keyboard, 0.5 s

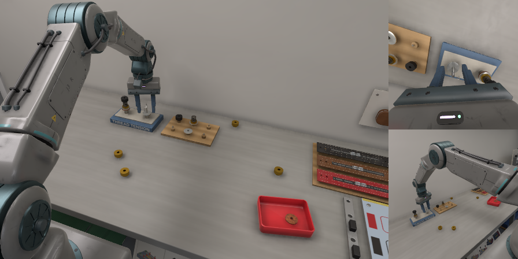R -164 551 889, 1 100 -1, -100 1 -5, 42. Base. Camera 1435, 2 58 81, 100 -3 0

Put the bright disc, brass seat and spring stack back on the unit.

> d23 r54 s3
